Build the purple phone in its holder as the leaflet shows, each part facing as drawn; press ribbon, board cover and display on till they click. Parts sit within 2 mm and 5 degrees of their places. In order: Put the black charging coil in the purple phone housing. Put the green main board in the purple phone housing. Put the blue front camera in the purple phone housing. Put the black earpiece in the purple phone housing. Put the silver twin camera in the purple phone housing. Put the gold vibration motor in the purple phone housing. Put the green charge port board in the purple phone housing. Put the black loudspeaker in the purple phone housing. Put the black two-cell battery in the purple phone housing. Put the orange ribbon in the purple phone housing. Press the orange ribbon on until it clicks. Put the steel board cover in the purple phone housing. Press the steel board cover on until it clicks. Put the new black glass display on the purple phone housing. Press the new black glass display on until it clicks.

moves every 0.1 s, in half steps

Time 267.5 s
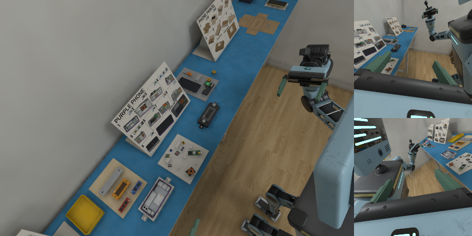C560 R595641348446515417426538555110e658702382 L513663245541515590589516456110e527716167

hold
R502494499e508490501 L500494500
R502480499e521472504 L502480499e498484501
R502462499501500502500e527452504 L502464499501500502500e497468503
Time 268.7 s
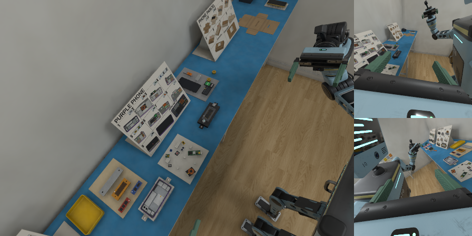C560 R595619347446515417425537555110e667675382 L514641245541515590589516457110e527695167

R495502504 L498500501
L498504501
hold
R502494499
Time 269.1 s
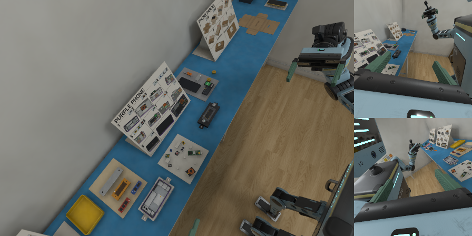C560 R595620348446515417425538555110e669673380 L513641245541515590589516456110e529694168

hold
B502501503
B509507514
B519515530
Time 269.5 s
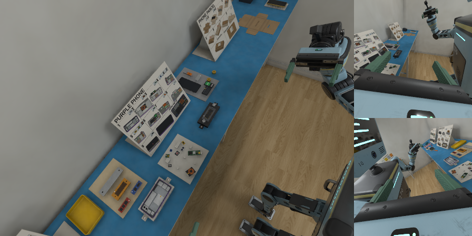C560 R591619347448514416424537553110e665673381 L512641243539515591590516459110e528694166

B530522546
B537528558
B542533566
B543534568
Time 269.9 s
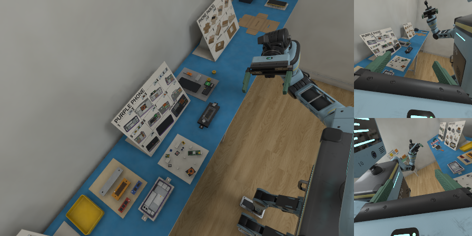C560 R552620339464515408416538539110e624673386 L493641222522515596596516476110e524694151

B542534568
B538530561
B531524550
B523517536
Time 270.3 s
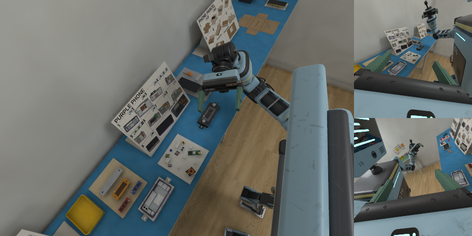C560 R519620326479515403411538525110e578673383 L480642201507515599598515491110e523694134

B512509520
hold
hold
hold
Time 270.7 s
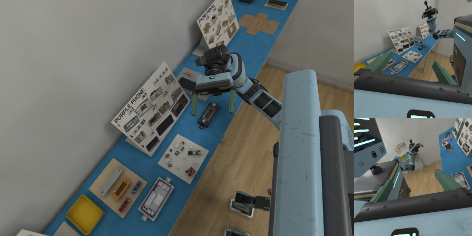C560 R514619323483515403410537522110e569673381 L479641196503515599599516494110e523694131

hold
hold
hold
hold
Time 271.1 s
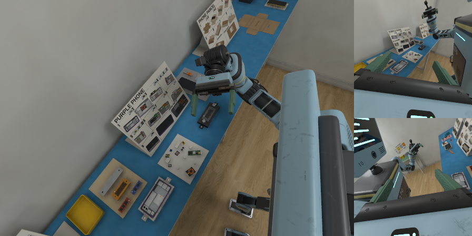C560 R514620323482515403410537522110e570673382 L478641197503515599599516494110e523694131

hold
hold
hold
R494508499503504500500
R492518499508510501500
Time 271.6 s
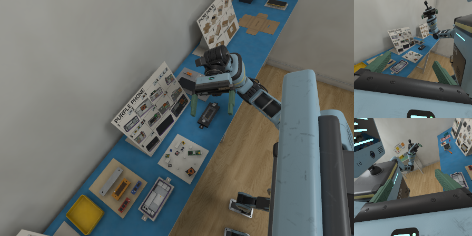C560 R513621323480516403410537524110e570673382 L478641197503515599599516494110e523694131

R484532500513516500500
R476544499518522501500
R470552498520528499500
R472554500522530498500
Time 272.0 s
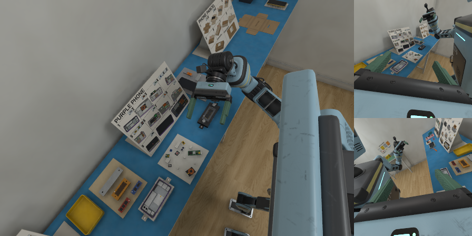C560 R509629322467527410415533541110e576672383 L478641197503515599599516494110e523694131

R472556500522530495500
R472554500522530495500
R473554501522530492500
R474554503521528491500
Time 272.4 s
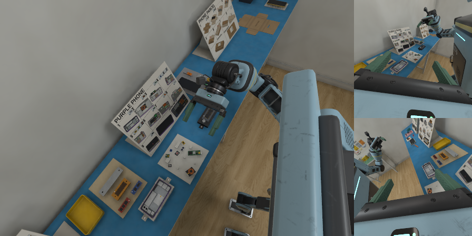C560 R502642322448545427430527566110e583670386 L479641197503515599599516494110e523694131

R474552503521528491500
R476552502520530489500
R477552503518530488500
R477552503517530486500
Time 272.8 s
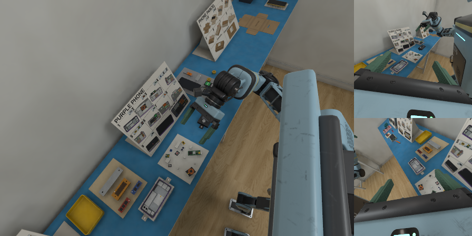C560 R497654323439558447448521583110e583666387 L479641197503515599599516494110e523694131

R478550505517530486500
R480548504514530486500
R480550504513530484500
R481550502515530483500
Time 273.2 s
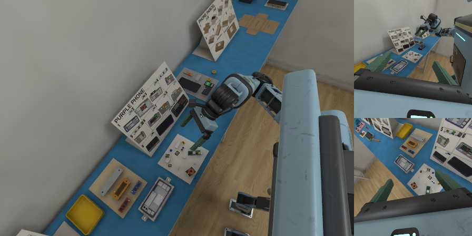C560 R492665324436570468471516594110e577666386 L479641197503515599599516494110e523694131

R483550504513530482500
R483548504512530483500
R483548504511530481500
R484546503511530481500
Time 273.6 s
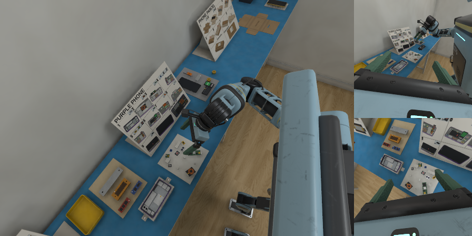C560 R488675325442581488495510599110e566669382 L479641197503515599599516494110e523694131

R486546501508530481500
R486548501506530479500
R486546501505530481500
R487546500505530481500e460502476
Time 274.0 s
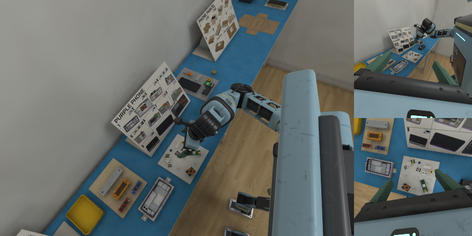C560 R486684325452588502515506599110e556671376 L478641197503515599599516494110e523694131

R489544499502530480500e463490483
R490540500501528482500e469484487
R492538499500522484500e475484492
R493530501501516489500e483480495
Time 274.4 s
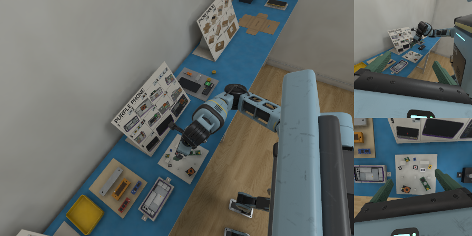C560 R483694325467593513537500593110e549669373 L478641197503515599599516494110e523694131

R497522500499508493500e493484501
R500512500e501488504
R500508500
hold
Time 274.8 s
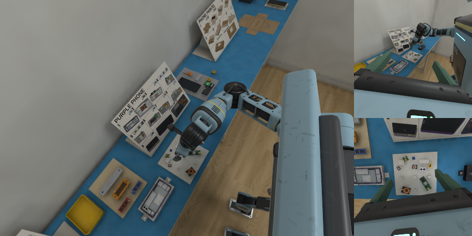C560 R483697325469594513539500592110e548666374 L479641197503515599599516494110e523694131

hold
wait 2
R502502496500496500460
R505506491499488498460
R510510484497478497460
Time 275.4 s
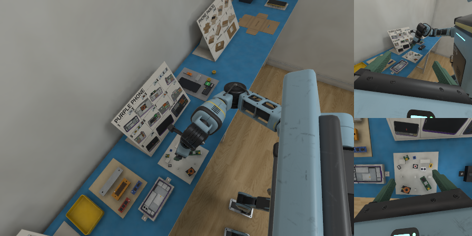C560 R483697324469594512535500594090e549666374 L478641197503515599599516494110e523694131

R512514480497468497460
R515516477496464495467
R515518475496462495500
R515518475496462495500
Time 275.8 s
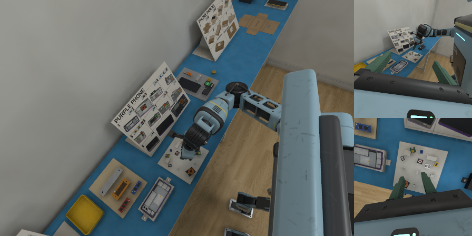C560 R486701319470595501510502599043e551668375 L479641197503515599599516494110e523694131

R515518475498462494500
R515518475498462494500
R517520476498462494500
R516520479498462494500
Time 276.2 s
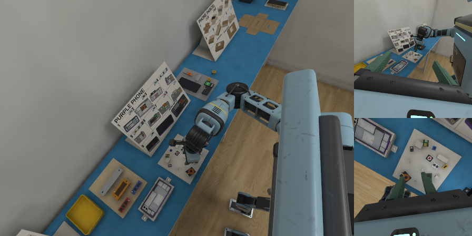C560 R490705313475597492481503598043e552669375 L478641197503515599599516494110e523694131

R515520477499462493500
R515518477501462494500
R515520477501462494500
R515528477501464494500
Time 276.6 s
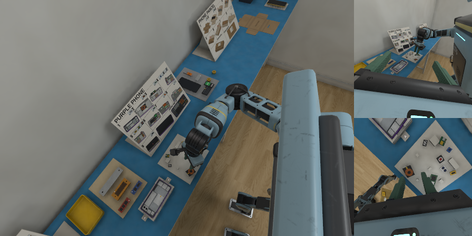C560 R493709309483598486455505589043e551670374 L478641197503515599599516494110e523694131

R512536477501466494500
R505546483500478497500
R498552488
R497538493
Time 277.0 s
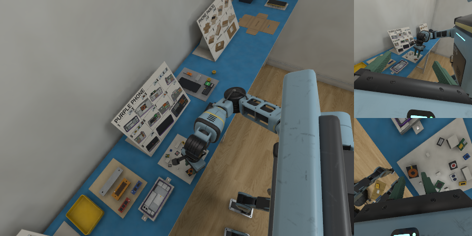C560 R495717305488598484440506580043e551674372 L478641196503515599599516494110e523694131

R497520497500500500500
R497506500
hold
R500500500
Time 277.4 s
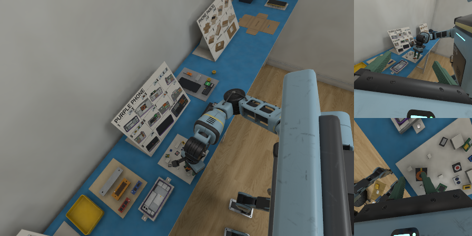C560 R494721304488598484440506580043e551676371 L479641197503515599599516494110e523694131

hold
hold
R497500505500504500500e498492504
R496500511503510500500
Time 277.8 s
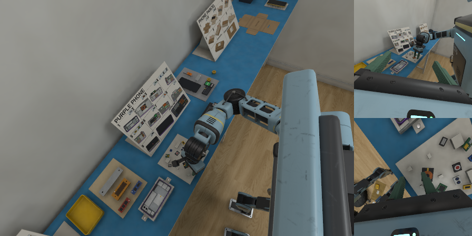C560 R494721305488598484441506581043e551675371 L479641197503515599599516494110e523694131

R495500517503514500500
R495502517503514500500
R497502513503510500500
R499500506502506499500
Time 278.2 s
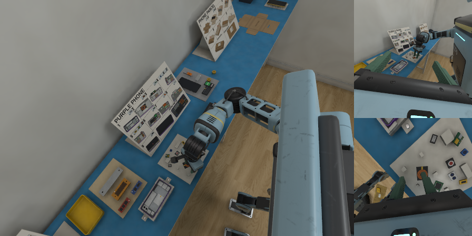C560 R493721308486598488449504586043e551675372 L479641197503515599599516494110e523694131

hold
hold
hold
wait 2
R500486500500500500504
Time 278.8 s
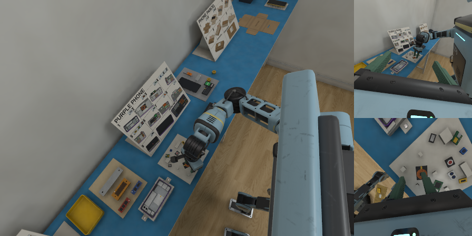C560 R493721308487598488450504587043e551674372 L478641197503515599599516494110e523694131

R500470500500498500500
R500458500502488499500
R498456501502480499500
R498470504503472497500
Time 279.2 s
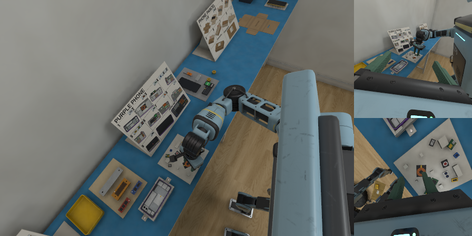C560 R493712308488599487441503581047e549671373 L479641196503515599599516494110e523694131

R498490504503466497500
R498500504503462497500
R498500504503464497500
R498500504505464496500
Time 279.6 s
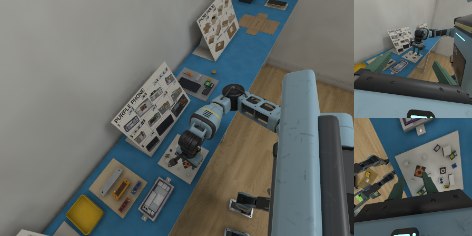C560 R492712309493599487424503565047e548669372 L478641197503515599599516494110e523694131

R498500504506464498500
R497500505504464499500
R498502507504464499500
R499502506504464499500
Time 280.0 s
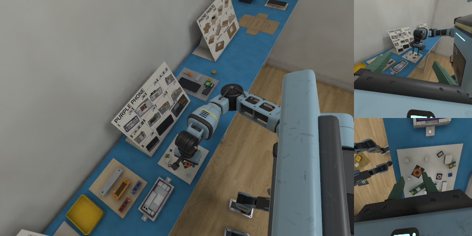C560 R492712311498600490408502538047e546667372 L479641197503515599599516494110e523694131

R498500504504464499500
R497500503503464500500
R497500505503464500500
R498502507506464501500
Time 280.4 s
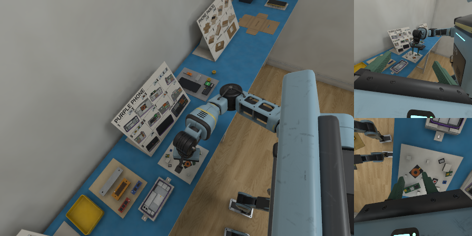C560 R491712312501600493401502512047e544666371 L479641197503515599599516494110e523694131

R497502505506464501500
R497500505506464501500
R497500505504464502500
R497502505504464502500
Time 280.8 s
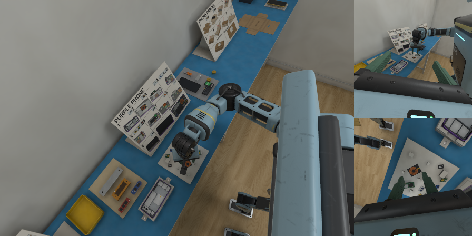C560 R491713313501600497401501488047e543664370 L478641196503515599599516494110e523694131

R497504505504464502500
R495510504504466502500
R497520503504470502500
R498536501501480502500
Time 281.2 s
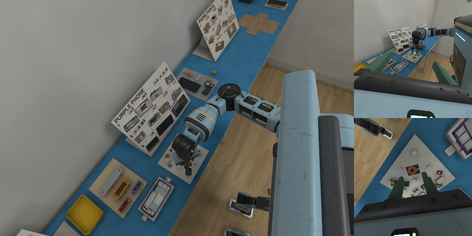C560 R490716313500600500408500462047e542664370 L478641196503515599599516494110e523694131

R500544503
R500536503
R500518500
R499508498
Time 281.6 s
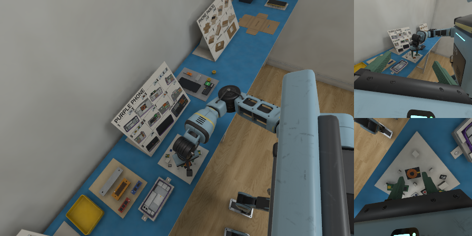C560 R490722314500600500408500460047e543667370 L479641197503515599599516494110e523694131

hold
R500500500
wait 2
R500512500
R500524500
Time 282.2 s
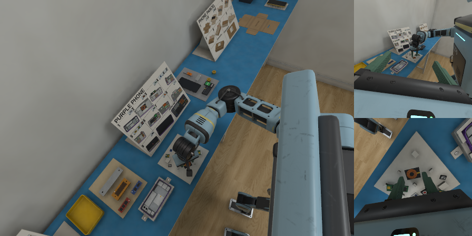C560 R490722314500600500408500460047e543668369 L479641197503515599599516494110e523694131

R500528500
R500524500
R502516499
hold
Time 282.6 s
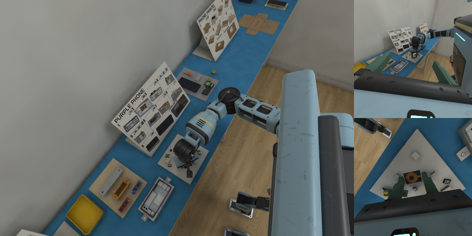C560 R490728314500600500408500460047e544670369 L479641197503515599599516494110e523694131

hold
R500502500500500500497
hold
hold
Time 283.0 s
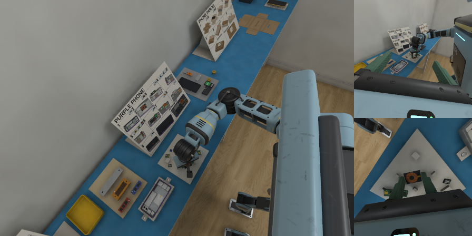C560 R490728314500600500408500460043e544670369 L479641197503515599599516494110e523694131

R500502500500500500497
hold
hold
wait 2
R500486500
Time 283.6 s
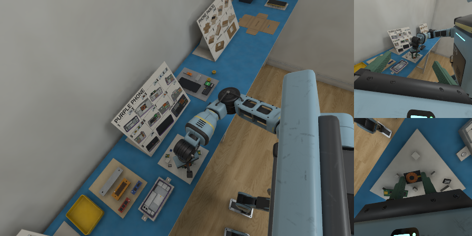C560 R490728314500600500408500460041e544670369 L479641197503515599599516494110e523694131

R500468500
R499440498500502500497
R497426497500506500500
R491438489500518500500e482468497
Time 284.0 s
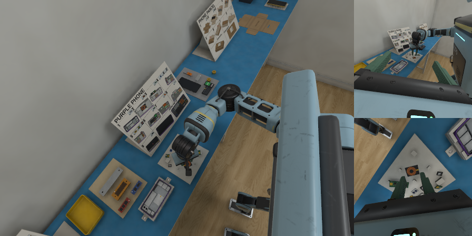C560 R490717313500600500407500462037e542665370 L479641197503515599599516494110e523694131

R487470484500526500497
R491490489500518500500
R497498497500506500497
hold
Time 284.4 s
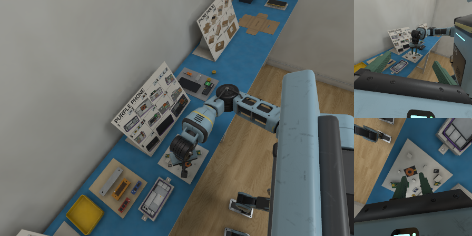C560 R488713311500600500403500474031e540663368 L478641197503515599599516494110e523694131

R500500500500500500497
hold
R500500500500500500497
R500500500
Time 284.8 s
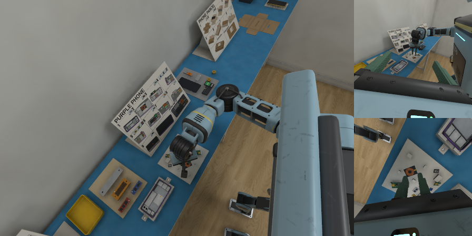C560 R488713311500600500403500474025e540663368 L478641196503515599599516494110e523694131

R500500500500500500497
hold
R500500500500500500497
hold
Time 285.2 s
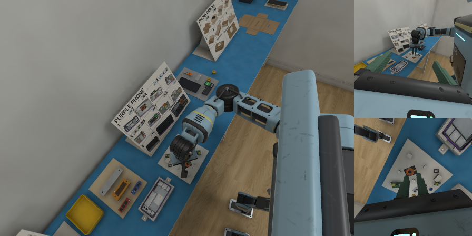C560 R488713311500600500403500474019e540663368 L478641197503515599599516494110e523694131

R500500500500500500497
hold
R500500500500500500497
hold
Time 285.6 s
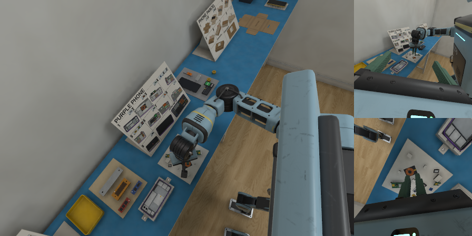C560 R488713311500600500403500474013e540663368 L479641197503515599599516494110e523694131

R500500500500500500497
hold
R500500500500500500497
hold
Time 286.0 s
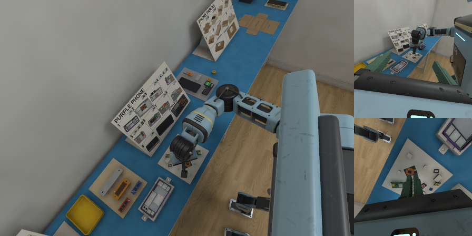C560 R488713311500600500403500474005e540663368 L479641197503515599599516494110e523694131

R500502500500498500540
R501510502500496500540
R504518505500492500533
R508530509500488500500
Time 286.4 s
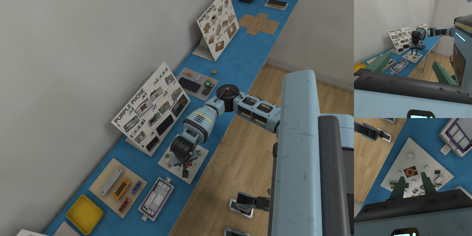C560 R489715312500600500405500470046e540664368 L478641196503515599599516494110e523694131

R509536511500484500500
R508534509500486500500
R505526506500490500500
R503516503500494500500
